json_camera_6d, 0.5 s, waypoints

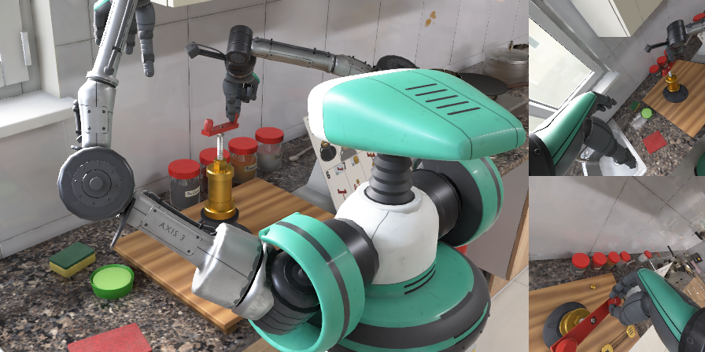R -75 -144 1545, -8 89 44, 6 -44 90, 10, tips 14 35 124, 23 57 125, 5 62 126, -10 43 56, -22 42 51. L -205 -190 1064, -3 88 48, 48 43 -77, 96, tips 15 12 123, 21 -106 124, 4 -106 125, -13 -107 122, -28 -104 102. Base. Camera 972, 4 -88 -47
{"right": {"position": [-0.075, -0.144, 1.545], "rotation": [-0.995, -0.099, 0.017, 0.059, -0.438, 0.897], "gripper": 0.010, "thumb": [0.014, 0.035, 0.124], "index": [0.023, 0.057, 0.125], "middle": [0.005, 0.062, 0.126], "ring": [-0.010, 0.043, 0.056], "little": [-0.022, 0.042, 0.051]}, "left": {"position": [-0.205, -0.190, 1.064], "rotation": [0.879, -0.203, 0.431, 0.475, 0.431, -0.767], "gripper": 0.096, "thumb": [0.015, 0.012, 0.123], "index": [0.021, -0.106, 0.124], "middle": [0.004, -0.106, 0.125], "ring": [-0.013, -0.107, 0.122], "little": [-0.028, -0.104, 0.102]}, "base": [0.000, 0.000, 0.000]}

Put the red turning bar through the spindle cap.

{"right": {"position": [-0.076, -0.146, 1.544], "rotation": [-0.995, -0.098, 0.017, 0.058, -0.437, 0.897], "gripper": 0.000, "thumb": [0.016, 0.049, 0.119], "index": [0.022, 0.051, 0.123], "middle": [0.006, 0.051, 0.120], "ring": [-0.010, 0.043, 0.056], "little": [-0.021, 0.042, 0.051]}, "left": {"position": [-0.206, -0.189, 1.064], "rotation": [0.879, -0.203, 0.431, 0.475, 0.431, -0.767], "gripper": 0.096, "thumb": [0.015, 0.012, 0.123], "index": [0.021, -0.106, 0.124], "middle": [0.004, -0.106, 0.125], "ring": [-0.013, -0.107, 0.122], "little": [-0.028, -0.104, 0.102]}, "base": [0.000, 0.000, 0.000]}
